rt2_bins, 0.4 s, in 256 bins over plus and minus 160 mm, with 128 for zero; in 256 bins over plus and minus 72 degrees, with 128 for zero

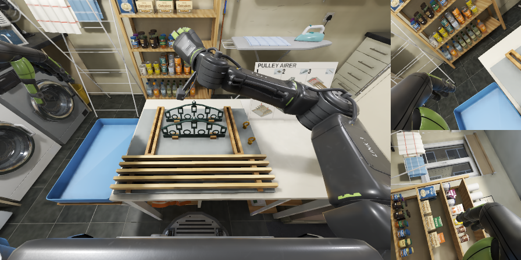R 617 31 359, 88 -7 -46, 37 70 61, 96, tips 15 -12 123, 21 106 124, 4 106 125, -13 107 122, -28 104 102. L 432 403 335, 0 0 -100, -100 0 0, 96, tips 15 12 123, 21 -106 124, 4 -106 125, -13 -107 122, -28 -104 102. Base. Head 0 50. Camera 100 2 547, 64 0 -77, 0 -100 0

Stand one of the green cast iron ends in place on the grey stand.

0 91 111 80 156 172 110 0 128 128 128 128 128 128 128 128 128 128 128 128 128 128 128 128 128 128 128 128 128 0 128 128 128 128 128 128 128 128 128 128 128 128 128 128 128 128 128 128 128 128
